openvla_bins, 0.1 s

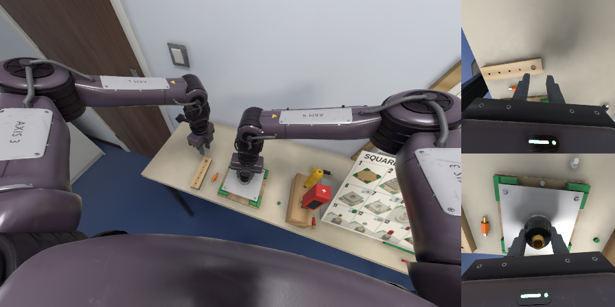R 59 90 630, 0 58 81, 99 14 -10, 41. L -113 -18 674, 0 58 81, 51 -70 50, 30. Base. Camera 636, 0 -58 -81

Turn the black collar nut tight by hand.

128 128 128 128 153 162 82 128 128 128 128 128 128 71 128 128 128
